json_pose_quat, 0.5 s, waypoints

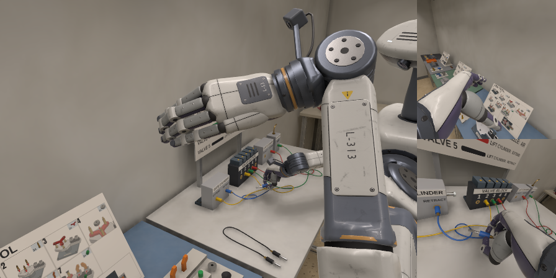R 529 -313 63, 30 17 -94, 68 -73 8, 1, tips 18 35 106, 18 58 108, 7 45 63, -10 43 56, -22 42 51. L 343 433 615, 73 -16 -67, -41 -88 -24, 96, tips 15 12 123, 21 -106 124, 4 -106 125, -13 -107 122, -28 -104 102. Base. Camera 71 803 773, 52 -77 -37, -83 -56 -1
{"right": {"position": [0.529, -0.313, 0.063], "rotation": [0.023, -0.914, -0.368, -0.172], "gripper": 0.001, "thumb": [0.018, 0.035, 0.106], "index": [0.018, 0.058, 0.108], "middle": [0.007, 0.045, 0.063], "ring": [-0.010, 0.043, 0.056], "little": [-0.022, 0.042, 0.051]}, "left": {"position": [0.343, 0.433, 0.615], "rotation": [0.024, -0.879, 0.245, -0.407], "gripper": 0.096, "thumb": [0.015, 0.012, 0.123], "index": [0.021, -0.106, 0.124], "middle": [0.004, -0.106, 0.125], "ring": [-0.013, -0.107, 0.122], "little": [-0.028, -0.104, 0.102]}, "base": [0.000, 0.000, 0.000]}

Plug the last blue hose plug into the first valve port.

{"right": {"position": [0.585, -0.365, 0.052], "rotation": [-0.083, -0.968, -0.083, -0.223], "gripper": 0.000, "thumb": [0.019, 0.045, 0.102], "index": [0.019, 0.050, 0.103], "middle": [0.007, 0.044, 0.064], "little": [-0.021, 0.042, 0.051]}}
